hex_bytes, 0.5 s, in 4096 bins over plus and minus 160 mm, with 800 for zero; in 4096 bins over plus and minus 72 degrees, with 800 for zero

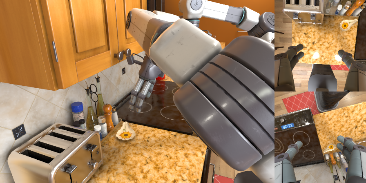R 215 214 822, 0 100 0, -56 0 -83, 94, tips 0 -58 146, 12 53 147, -12 53 147. L 6 266 577, -27 95 12, 40 0 92, 94, tips 0 58 146, 12 -53 147, -12 -53 147. Camera 610, -1 38 93, 100 4 0

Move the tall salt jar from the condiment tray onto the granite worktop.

80D80480F8087FD81676C80089780180076E7F280076E7F2998AE1A9B809A3B7F775180075380380086D80080086D800
